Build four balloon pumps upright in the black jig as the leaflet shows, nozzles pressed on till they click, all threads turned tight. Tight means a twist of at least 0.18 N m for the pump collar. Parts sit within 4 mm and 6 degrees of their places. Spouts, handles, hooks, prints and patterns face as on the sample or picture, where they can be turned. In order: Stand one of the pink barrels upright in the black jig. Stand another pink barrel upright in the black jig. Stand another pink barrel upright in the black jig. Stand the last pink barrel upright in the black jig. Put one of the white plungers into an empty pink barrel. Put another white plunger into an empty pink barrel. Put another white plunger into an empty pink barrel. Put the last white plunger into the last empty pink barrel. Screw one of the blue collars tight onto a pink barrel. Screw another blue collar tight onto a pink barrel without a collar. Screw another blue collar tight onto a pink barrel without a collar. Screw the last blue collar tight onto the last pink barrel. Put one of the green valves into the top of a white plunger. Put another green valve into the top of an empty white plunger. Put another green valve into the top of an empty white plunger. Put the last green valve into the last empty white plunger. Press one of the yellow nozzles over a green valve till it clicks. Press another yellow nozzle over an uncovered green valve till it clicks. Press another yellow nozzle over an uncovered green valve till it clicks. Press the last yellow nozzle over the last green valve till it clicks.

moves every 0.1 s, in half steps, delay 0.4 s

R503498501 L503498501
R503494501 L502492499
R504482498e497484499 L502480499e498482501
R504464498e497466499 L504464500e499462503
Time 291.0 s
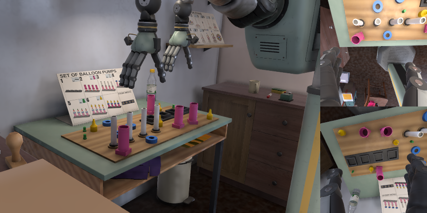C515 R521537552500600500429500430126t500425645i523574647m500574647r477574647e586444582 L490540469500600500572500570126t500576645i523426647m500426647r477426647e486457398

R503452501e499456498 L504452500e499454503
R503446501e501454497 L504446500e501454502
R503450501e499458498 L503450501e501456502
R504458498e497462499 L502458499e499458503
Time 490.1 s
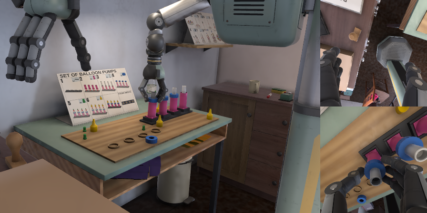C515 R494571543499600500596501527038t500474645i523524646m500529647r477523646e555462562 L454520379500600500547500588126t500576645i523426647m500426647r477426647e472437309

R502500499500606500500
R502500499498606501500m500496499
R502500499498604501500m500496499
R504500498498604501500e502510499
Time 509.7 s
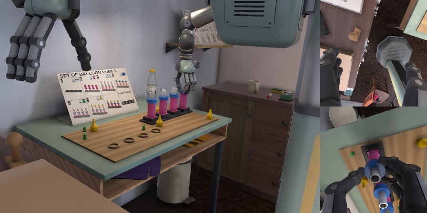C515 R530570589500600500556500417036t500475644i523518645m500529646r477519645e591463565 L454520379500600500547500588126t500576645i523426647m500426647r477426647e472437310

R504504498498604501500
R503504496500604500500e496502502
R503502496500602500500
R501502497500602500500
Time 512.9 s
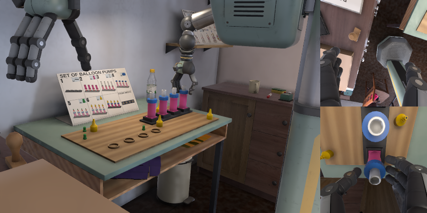C515 R531570589500600500408500539049t500466644i523531646m500532647r477532647e592466565 L454520379500600500547500588126t500576645i523426647m500426647r477426647e472437310

R502498499500396500500e496488500
R502498499500396500500
R499498498500396500500
R502500499499394498500
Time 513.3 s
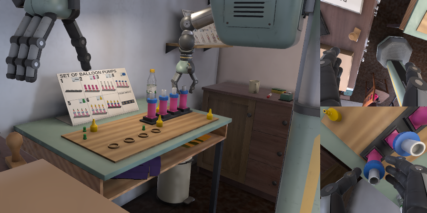C515 R531570589501600500404501470049t500466644i523531646m500532647r477532647e592465565 L454520379500600500547500588126t500576645i523426647m500426647r477426647e472437310

R502498499500396500500
R502498499500396500500
R502498499500396500500
R501498497499396498500e490492503
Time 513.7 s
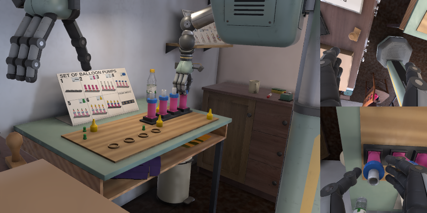C515 R531570588501600500455501411049t500466644i523531646m500532647r477532647e591464565 L454520379500600500547500588126t500576645i523426647m500426647r477426647e472437310

R501498497499394498500
R499496498500394500500
R502498499500394500500
R502498499500394500500e495490503
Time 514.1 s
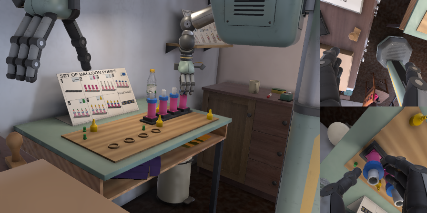C515 R531570589500600501531500405049t500466644i523531646m500532647r477532647e591463565 L454520379500600500547500588126t500576645i523426647m500426647r477426647e472437310

R502498499500394500500
R499498498500396500500
R501498497499394498500
R502498499499394498500
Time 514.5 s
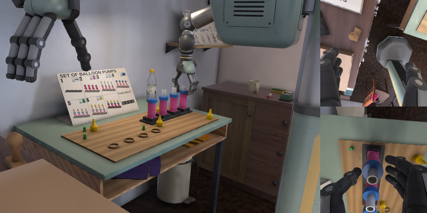C515 R531570589501600501594500467049t500466644i523531646m500532647r477532647e591461565 L454520379500600500547500588126t500576645i523426647m500426647r477426647e472437310

R502498499500396500500i500500501m500499500r500498500
R502498499498410501500t500504501i500496501m500495500r500495500
R502498499499428498500r500494500
R502498499500456500500t500504501i500495500m500495500
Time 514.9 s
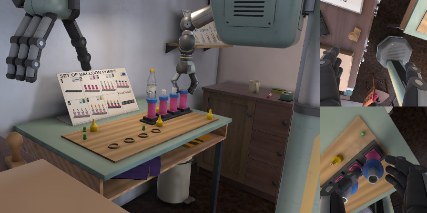C515 R531570589500600501590499545049t500466644i523531646m500532647r477532647e590460565 L454520379500600500547500588126t500576645i523426647m500426647r477426647e472437310

Rt500505500
R502498499500498500500t500505499i500497499r500497499
Rt500510497i500494498m500494498r500495498
Rt500510497r500495498
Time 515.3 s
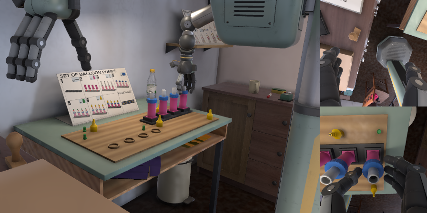C515 R531570589500600501556499583042t500468645i523528647m500528647r477527647e590460565 L454520379500600500547500588126t500576645i523426647m500426647r477426647e472437310

Rt500508498m500492498r500496499
R501498497500520500500t500506499i500498500r500498500
R501498497500546500500t500504500
R501498497501572502500t500503500i500500501m500493499
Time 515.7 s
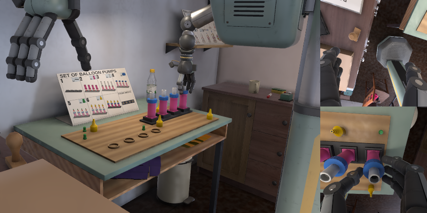C515 R531570589500600501553499584038t500473644i523523645m500528647r477522645e590460565 L454520379500600500547500588126t500576645i523426647m500426647r477426647e472437310

R501498497501592502500t500502500m500494500r500501501
R501498497500602500500i500501501
R501500497500606500500t500502499i500501500m500495499
R501500497500604500500t500501499i500502500m500496499r500501500
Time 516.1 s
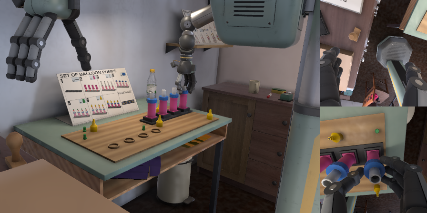C515 R531570588500600501572500569038t500473645i523521645m500528647r477520645e590460565 L454520379500600500547500588126t500576645i523426647m500426647r477426647e472437310

R501498497500604500500r500501500
R502498499501606502500t500501500e498500501
R502498499501604502500t500503500m500496499
R499500498500604500500t500505499i500499500m500494499r500499500
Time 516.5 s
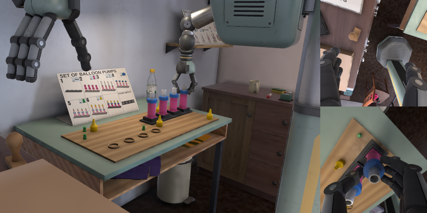C515 R531570588500600500600500490038t500471645i523522646m500527647r477522646e591463565 L454520379500600500547500588126t500576645i523426647m500426647r477426647e472437310

R499500498500604500500t500506499i500498500
R502498499500606500500
R504498498500608500500t500504499i500499500m500495499
R502498499500608500500t500502499i500501500m500496499r500501500
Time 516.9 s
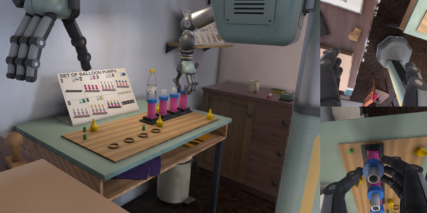C515 R531570588500600500570500428039t500471645i523523646m500527647r477522646e591463565 L454520379500600500547500588126t500576645i523426647m500426647r477426647e472436310

R502500499501604502500t500501500e497500504
R502500499501604502500
R501496497500606500500
R503498496500606500500t500504499m500495499
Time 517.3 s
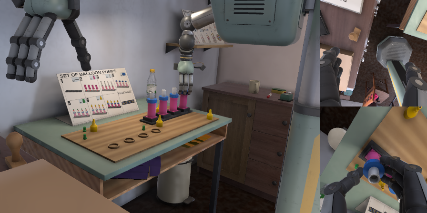C515 R531570588500600500496500400038t500472645i523522646m500527647r477521646e592465565 L454520379500600500547500588126t500576645i523426647m500426647r477426647e472436310

R502500499500604500500
R502500499500604500500i500499500r500499500
R499498498500604500500
R501498497500606500500e496500500
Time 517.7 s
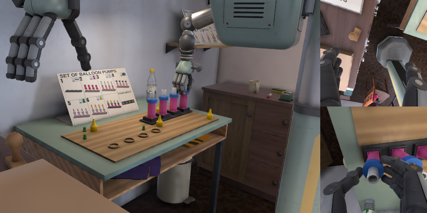C515 R531570588500600500426500433039t500470645i523523646m500527647r477522646e592465565 L454520379500600500547500588126t500576645i523426647m500426647r477426647e472437309

R502500499501608502500m500496499
R502500499503606501500
R501498497500606500500i500501500r500501500
R501498497500604500500t500503499
